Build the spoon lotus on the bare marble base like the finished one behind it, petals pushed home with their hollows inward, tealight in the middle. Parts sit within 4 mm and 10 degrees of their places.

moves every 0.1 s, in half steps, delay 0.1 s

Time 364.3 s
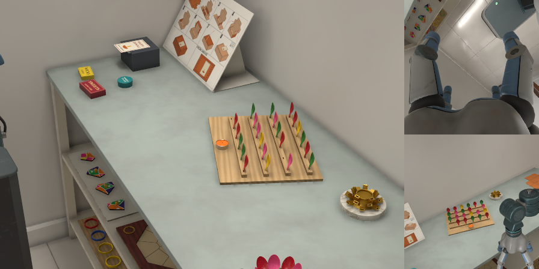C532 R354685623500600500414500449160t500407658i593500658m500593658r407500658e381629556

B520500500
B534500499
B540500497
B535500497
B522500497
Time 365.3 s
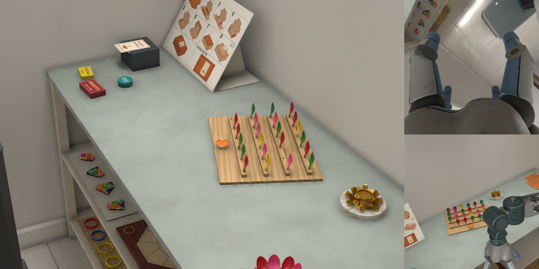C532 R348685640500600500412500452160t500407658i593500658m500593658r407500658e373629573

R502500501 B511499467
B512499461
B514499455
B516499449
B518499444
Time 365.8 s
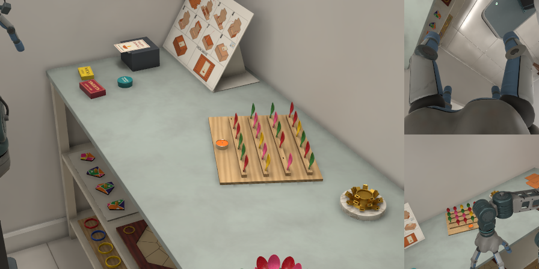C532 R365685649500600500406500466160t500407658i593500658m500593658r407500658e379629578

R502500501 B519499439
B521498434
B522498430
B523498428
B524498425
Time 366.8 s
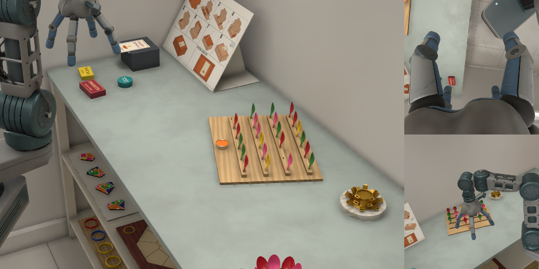C532 R432685657500600500402500522160t500407658i593500658m500593658r407500658e405629590

B527497417
B526497419
B526498420
B526498422
B525498423
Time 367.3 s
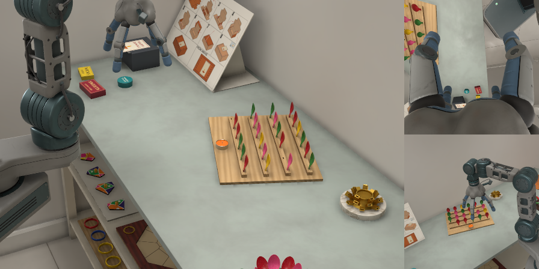C532 R468685645500600500414500551160t500407658i593500658m500593658r407500658e422629590

B524498424
B523498427
B522498431
B520498436
B519498441
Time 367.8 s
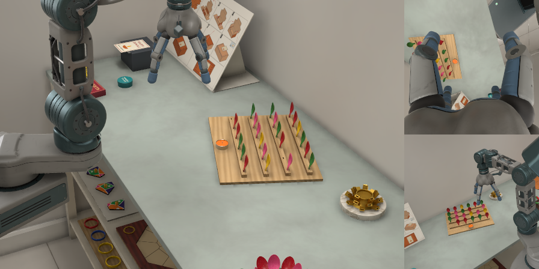C532 R495685626500600500431500572160t500407658i593500658m500593658r407500658e435629586

B517498446
R499500502 B516498451
B514498457
B512499462
B510499468
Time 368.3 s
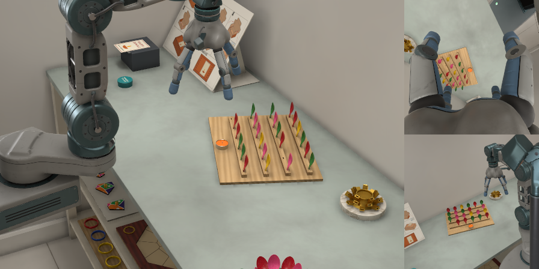C532 R509685610500600500445500584160t500407658i593500658m500593658r407500658e444629581

B508499474
B506499480
B503499487
R499500502 B502499493
B507499497
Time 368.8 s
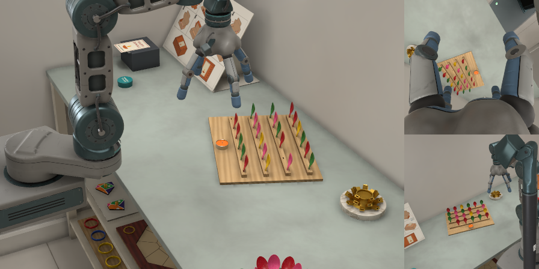C532 R513685604500600500450500587160t500407658i593500658m500593658r407500658e446629579

R499500502 B519499498
B528499501
B527499507
B516499509
hold
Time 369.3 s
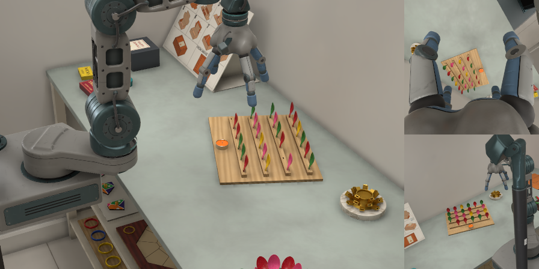C532 R524686609500600500451500587160t500407658i593500658m500593658r407500658e456629584

hold
hold
hold
hold
hold
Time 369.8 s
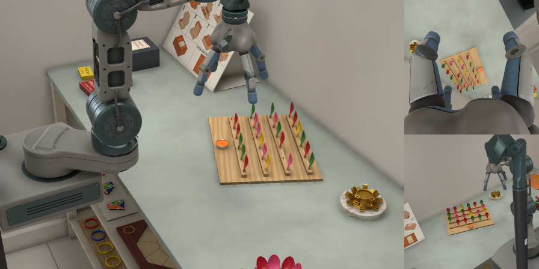C532 R523685610500600500451500587160t500407658i593500658m500593658r407500658e456629584

hold
hold
hold
R522514496500502500500t500503500i497500500m500497500r503500500 B500500500
R550530492501506498500t500512500i488500500m500488500r512500500
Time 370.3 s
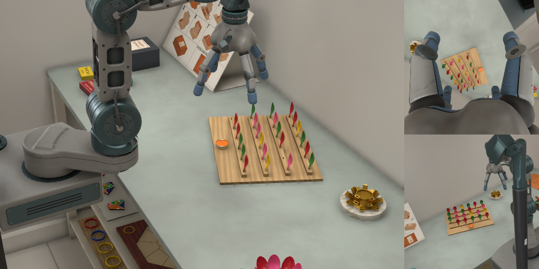C532 R524686609500600500451500587160t500407658i593500658m500593658r407500658e457629585

R581550488500516494500
R598560485501528488500t500511500i489500500m500489500r511500500
R607566484503538484500t500511499i490500499m500490499r510500499
R611568483504546480500t500511500i489500500m500489500r511500500
R613570484507552477500t500511500i489500500m500489500r511500500
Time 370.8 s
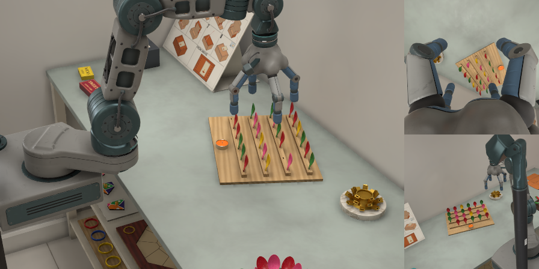C532 R549702606509600501476502597130t500427657i575500658m500575658r425500658e473632589

R613568485507554475500t500512500i489500500m500489500r511500500
R611568483512556474500t500512500i489500500m500489500r511500500
R613568484514558475500t500511500i489500500m500489500r511500500
R613568484516556475500t500512500i489500500m500489500r511500500
R613570485518554476500t500512500i489500500m500489500r511500500
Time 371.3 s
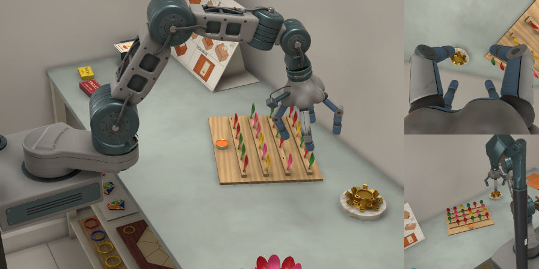C532 R579719602529596501525492597096t500444658i559500658m500559658r441500658e491641591

R611572485520552475500t500512500i488500500m500488500r512500500
R609572484519548477500t500512500i488500500m500488500r512500500
R604578487518540480500t500512500i488500500m500488500r512500500
R593582490515532484500t500513500i487500500m500487500r513500500
R564576494512522487500t500513500i487500500m500487500r513500500
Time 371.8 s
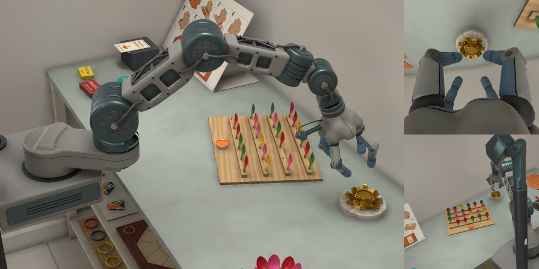C532 R606739598544590502556471577060t500463658i542500658m500542658r458500658e509658592

R537560496507514492500t500506500i487500500m500487500r513500500
R515534498t500503500i492500500m500492500r508500500
R504512501501502496500t500508497i488500496m500488496r512500496
Rt500503500i496500500m500496500r504500500
Rt500507497i489500496m500489496r511500496
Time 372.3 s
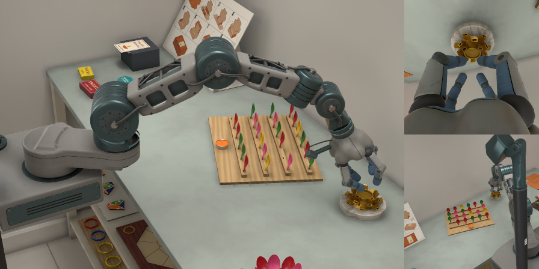C532 R611747598548588502560466573033t500475656i527500656m500527656r473500656e512664592

Rt500498501i502500501m500502501r498500501
R502508501t500503500i496500499m500496499r504500499
R504520501t500501502i499500502m500499502r501500502
R507530504t500503501i498500501m500498501r502500501
R510532503t500504500i498500501m500498501r502500501
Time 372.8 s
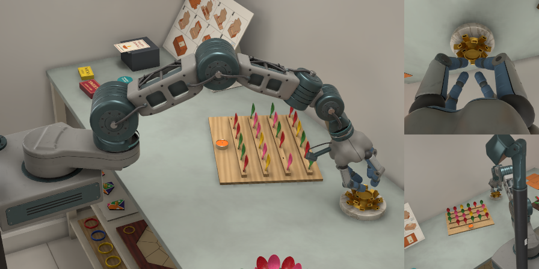C532 R612751598548588502560466573027t500477657i523500657m500523657r477500657e514667592

R508528500t500505500i496500501m500496501r504500501
R504524499t500505500
R504518501t500504500i495500500m500495500r505500500
R504514501t500505500i494500500m500494500r506500500
R500510500t500504500i495500500m500494500r506500500
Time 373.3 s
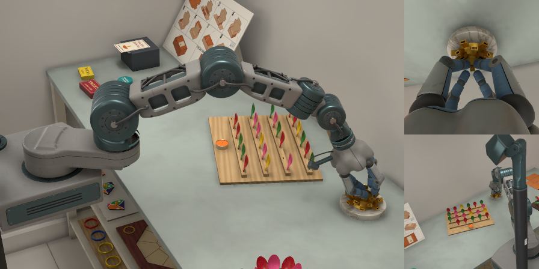C532 R613756599548588502560466573014t500485657i516500657m500518658r482500658e516671593

R494508500t500504501i496500501m500495500r505500500
R485506500t500504501i496500501m500494500r506500500
R477504499t500504501i496500501m500494500r506500500
R467504499t500505500i495500500m500494500r506500500
R457506498t500503499m500495499r506500499
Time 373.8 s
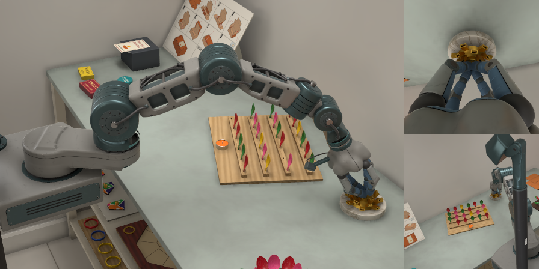C532 R610756598549587502559465573003t500490659i511500658m500512659r488500659e514667592

R449510495t500507496i490500495m500489494r511500494
R447510497t500512493i483500490m500482489r519500489
R449510495t500515491i479500487m500477486r523500486
R457510496t500515492
R466510496
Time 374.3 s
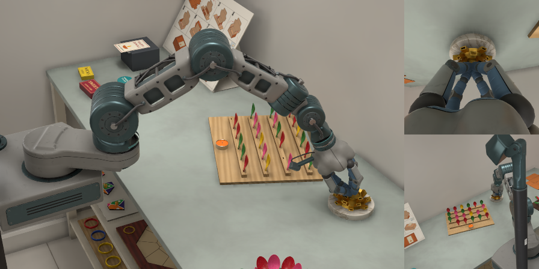C532 R600756598549587502559465573000t500492658i510500658m500510658r490500659e509658591

R471510498
R480508498
R490504499
R492494498m500479488
R490480497
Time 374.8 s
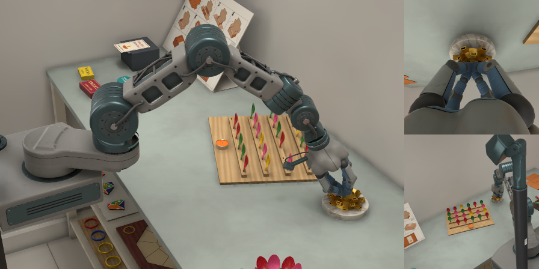C532 R597756598548588502559466573000t500491658i510500658m500510658r490500659e507656591

R488464499t500512493i482500489m500482489r518500489
R487450500t500501496i494500494m500495494r506500494e476472491
R490456499t500489499i508500498m500509498r492500498
R494476498t500485500i513500499m500513499r487500499
Rt500488501
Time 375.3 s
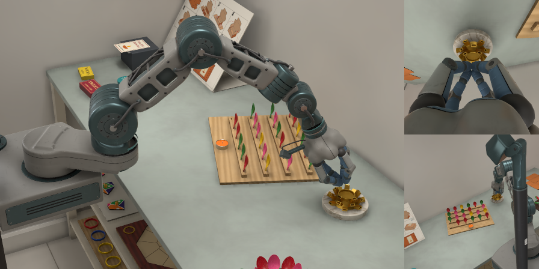C532 R594746597548588502560466573014t500483657i515500656m500516656r484500657e502651590

Ri508500501
hold
R500494500
R496470501497496503500
R489448501494494507500
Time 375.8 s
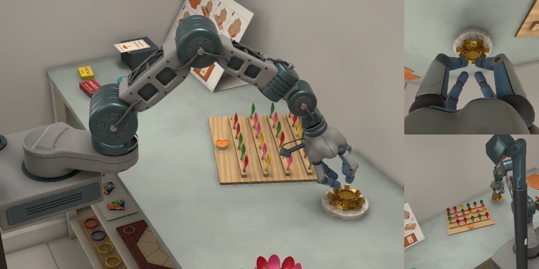C532 R594744597547588502559467574027t500477658i523500657m500523657r476500657e502650590

R489458501
hold
hold
hold
hold
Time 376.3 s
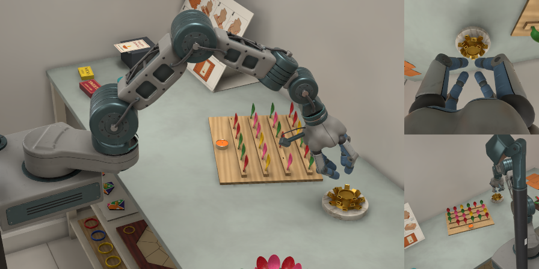C532 R593739598545589501559470575028t500477658i523500657m500523657r476500657e500648590

Rt500496501i506500502m500504501r495500502
Rt500480506i523500506m500521506r478500505
Rt500458506i568500500m500546506r433500501
Rt500444501i589500484m500560501r411500484
Rt500453495i575500477m500552495r431500482
Rt500469493r463500483
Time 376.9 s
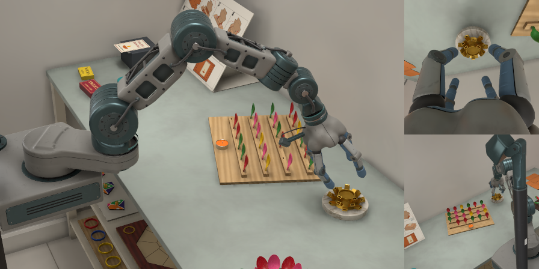C532 R593739598545589501559470575124t500428663i594500658m500571664r407500658e500648590

Ri518500487r485500490
Ri508500493r488500490
Rr490500492
R498488499t500512500m500489500
R494468500499500502500
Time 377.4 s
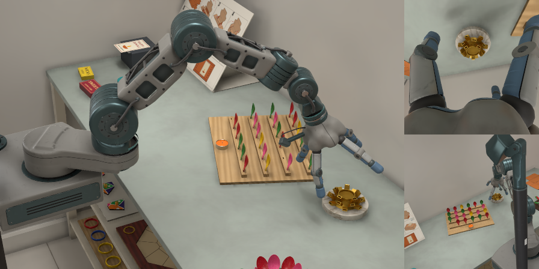C532 R593739598545589501559470575160t500407657i623500639m500592658r378500640e499647590

R503468503493494508500t500511500m500489500
R528490510484484520500t500511499m500491499
R538532513478474531500t500511500m500490499
R531570514477470537500t500511500m500490500
R515580506481476530500t500512500m500489500
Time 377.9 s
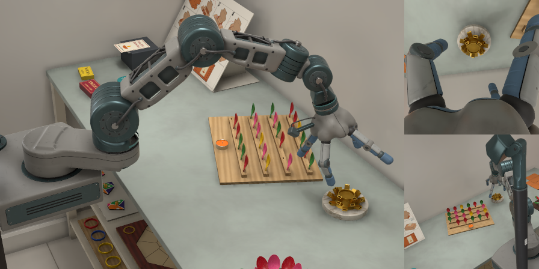C532 R597739599530595495551488585128t500428658i624500639m500575658r376500638e510661597

R505568504489488516500t500512500m500488500
R502540501494496505500t500504500m500489500
R501516498t500504500m500496500
R502504501500500500500t500501500
Rt500505500m500495500r501500501
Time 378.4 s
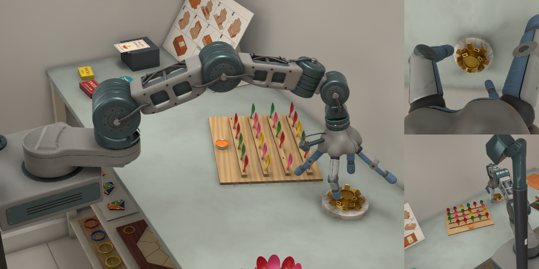C532 R598751600520597490544500590104t500439658i624500639m500562658r376500638e515671600

R500498500t500501500m500497500r501500500
R500502500t500505499m500492499r501500501
R500516500t500499500m500500499r500500499
R500532500m500501500
R500542500
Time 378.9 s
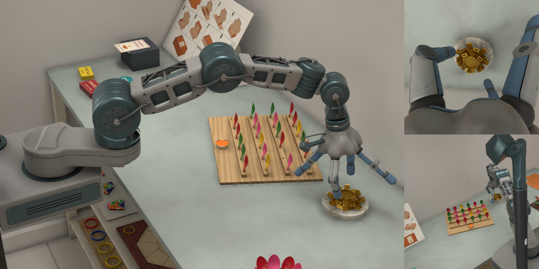C532 R598753600520597490544500590096t500442657i624500639m500557657r376500638e516673600

R500540500
R500532500
R500524500
R500514500
R500508500
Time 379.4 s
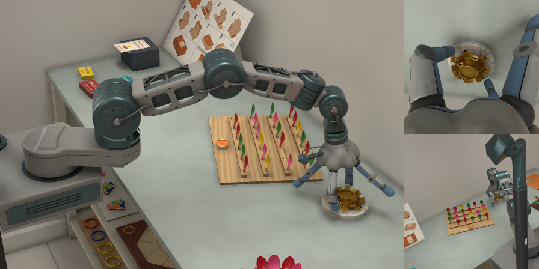C532 R598762600520597490544500590100t500441658i624500639m500560658r376500638e517676600

hold
hold
Rt500505500m500495500
hold
Rt500505500m500495500
Rt500505500m500495500
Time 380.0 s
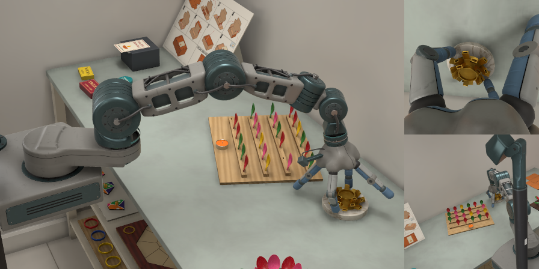C532 R598763600520597490544500590092t500445658i624500639m500556658r376500638e517676600

Rt500505500m500495500
Rt500505500m500495500
Rt500505500m500495500
Rt500505500m500495500
Rt500501500m500495500
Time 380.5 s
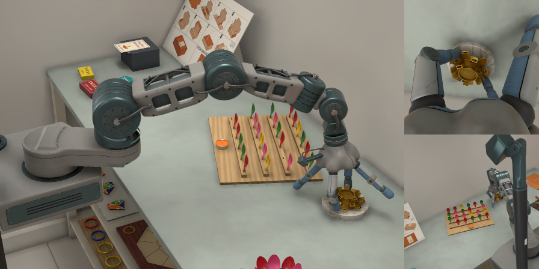C532 R598763600520597490544500590078t500452658i624500639m500549658r376500638e517676600

Rt500504499m500494499
Rt500511497i497500502m500483496r503500503
Rt500519495i494500505m500473492r507500506
Rt500519495i493500506m500471491r507500506
R500494500t500520495i493500505m500471491r507500506
R499486502i493500505r507500505
R499476502i493500505r507500505
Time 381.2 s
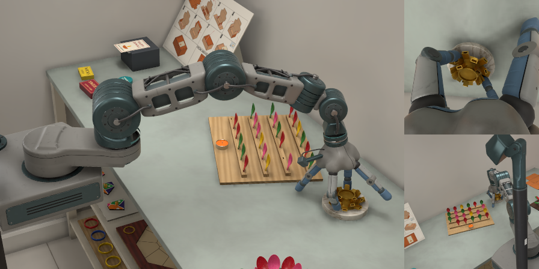C532 R598763600520598490545500590074t500454657i616500645m500547657r383500645e517676600

R499466502i493500505m500470491r507500505
R500454500i493500505r507500505
R496440499i493500504r507500505
R476436503i493500504r505500503
R451440510i493500504r501500500
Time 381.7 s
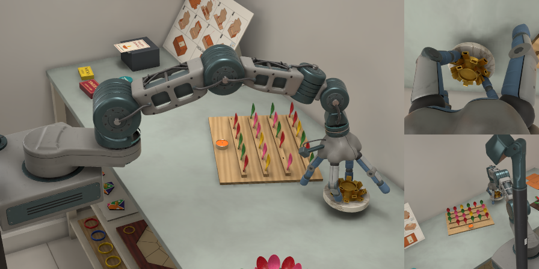C532 R597753600520598490544500590074t500455657i606500652m500547657r394500652e514668600

R422454518i493500503r498500499
R399468522r501500500
R387478521i496500502r503500502
R387480523500502500500r502500501e423428494
R387482523r502500501
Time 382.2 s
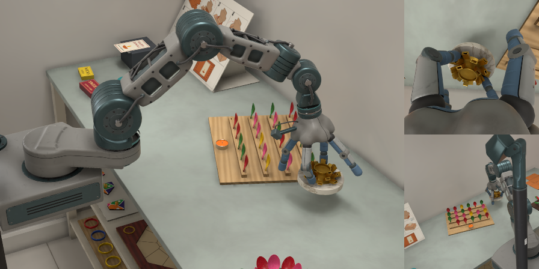C532 R575744604521597490545500590074t500455657i598500656m500547657r396500653e496645599

R387484523499502502500
R389486523
R388486525499502502500r502500501
R389488523499504502500
R389490523
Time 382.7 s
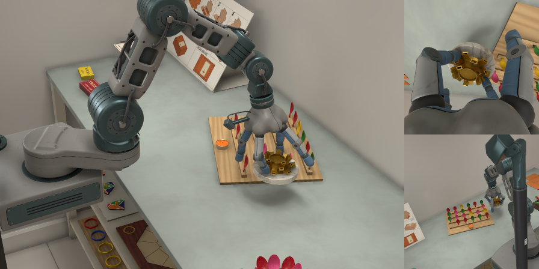C532 R546741610521597490546499589074t500455657i597500656m500547657r398500654e476633598

R388492525499502502500
R388492525499502502500r502500501
R387494523499502502500
R391496524499502502500e441492468
R404498522499502502500e463498458
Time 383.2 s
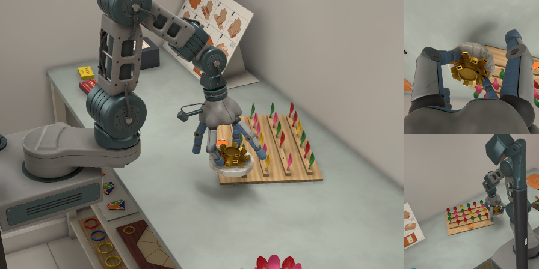C532 R516740616521597489548500588074t500455657i597500656m500547657r400500655e457629593

R418500517e485500454
R422502517e494502458
R413512518499502502500e498502470
R406526520e501504490
R429546514e508508523
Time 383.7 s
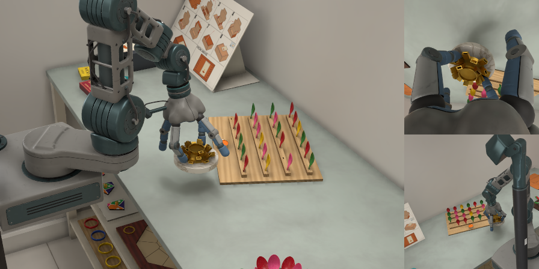C532 R494743620520597488549500587074t500455657i597500656m500547657r400500655e454629584

R464560510e515510546
R488556505e515514548
R498540501
R498524499
R500518500e500512508
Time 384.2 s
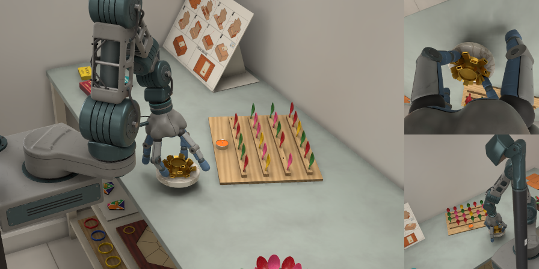C532 R487756622520597488550500587074t500455657i597500656m500547657r400500655e458632596

R500516500e499516504
R499514498e500510506
R499510502e500510506
R499508502e499510504
R500506500e501506504
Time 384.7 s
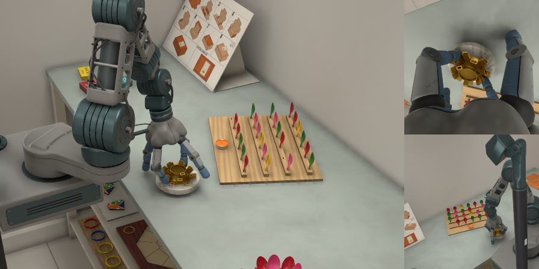C532 R487761622519597488549501587074t500455657i597500656m500547657r400500655e458635598

R500508500t500514497m500477494r501500500e499506502
Rt500505499m500492499e497504497
R498500499t500499500m500501500r499500500
Rt500497500m500503500r499500500
Rt500495500m500505500
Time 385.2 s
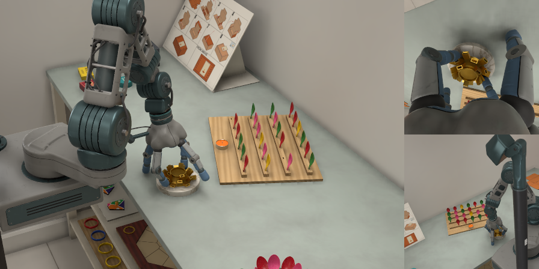C532 R487763622520597489549500587077t500453657i597500656m500549658r400500655e458637598

Rt500487500i513500493m500513500r489500493
Rt500487500i520500488m500511500r483500489
Rt500492500i520500487m500507500r483500488
Rt500499500i514500490m500501500r488500491
Rt500501500i510500492r492500493
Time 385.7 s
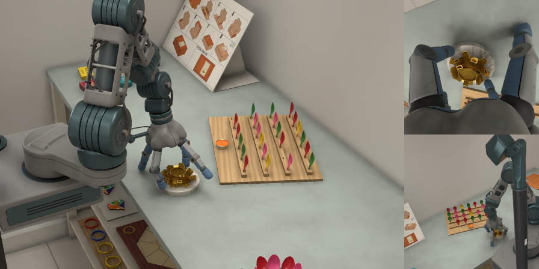C532 R486763622520597489549500587102t500439657i615500645m500560658r384500645e458637598

Ri507500494r494500495
Rr496500496
R500498500e494504492
R500490500
R501480498r499500499
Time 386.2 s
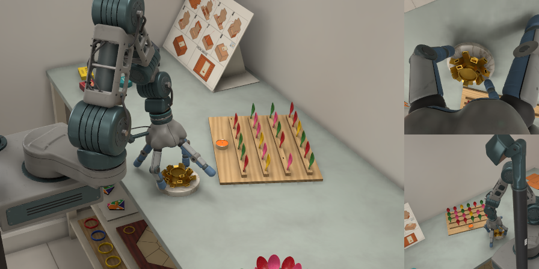C532 R487762622520597489549500587100t500440657i624500638m500560658r377500639e457637597

R502464501
R502448501
R500434500
R498432499
R500454500
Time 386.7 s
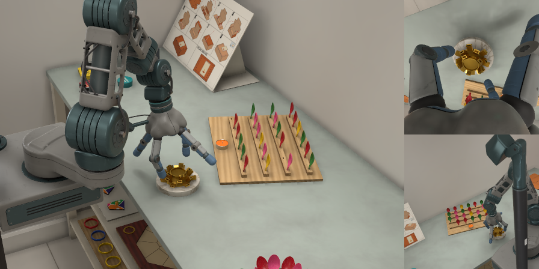C532 R487750622520597489549500587100t500440657i624500638m500560658r376500638e453632585

hold
hold
hold
hold
Rt500498501i499500501m500502500r501500501
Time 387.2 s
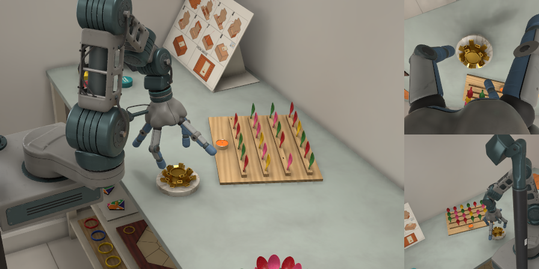C532 R487746622520597489549500587100t500440657i624500638m500560658r376500638e453631584

Rt500490502i492500507m500510502r508500507
Rt500481502i481500514m500522502r519500514
Rt500474500i474500517m500525501r526500517
Rt500476498i476500513m500525498r524500513
Ri485500507r515500507
hold
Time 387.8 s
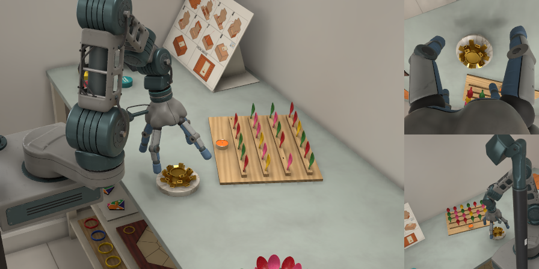C532 R487746622520597488549500587159t500410658i598500656m500588659r402500656e453631584

hold
hold
R499476504t500512500i487500500m500488500r513500500
R503454509502502501500
R522452523t500511500i488500500m500489500r512500500
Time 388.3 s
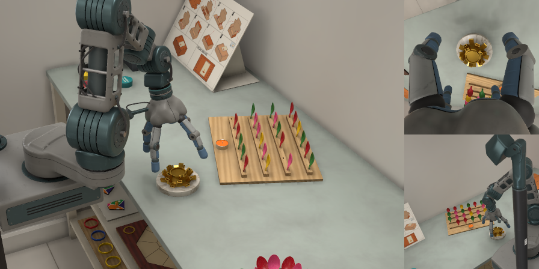C532 R487741623519597489550500587150t500416658i585500658m500585658r415500658e452630581

R543466538504504501500t500511500i489500500m500490500r511500500
R557480548504506501500t500511500i488500500m500490500r512500500
R560490549506506502500t500511500i488500500m500490500r512500500
R562498550506506502500t500511500i488500500m500490500r511500500
R564500550508506502500t500511500i488500500m500490500r512500500
